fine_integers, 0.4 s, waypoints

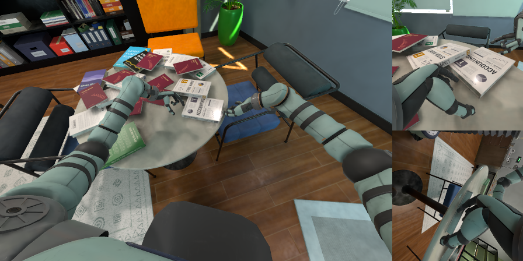R 623 -20 770, 62 52 -59, -73 66 -18, 41, tips 13 3 104, 13 76 105, 5 37 62. L 576 221 769, -33 -59 -74, -93 35 14, 41, tips 13 -3 104, 13 -76 105, 5 -36 62. Base. Head 13 46. Camera 187 19 1265, 49 16 -86, 22 -97 -5
62290,-2040,76985,-9853,19893,2667,4104,1294,274,10446,1271,7623,10494,512,3655,6247,57647,22075,76876,14394,-19670,3927,4072,1293,-268,10420,1322,-7585,10509,537,-3616,6204,0,0,0,2288,8035

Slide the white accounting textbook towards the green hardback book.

62296,-1128,76710,-9853,19895,2648,4104,1293,339,10440,1277,7603,10496,509,3736,6241,57609,21096,76700,14402,-19675,3923,4055,1289,-272,10405,1386,-7624,10513,534,-3613,6283,4,10,-3,2290,8032
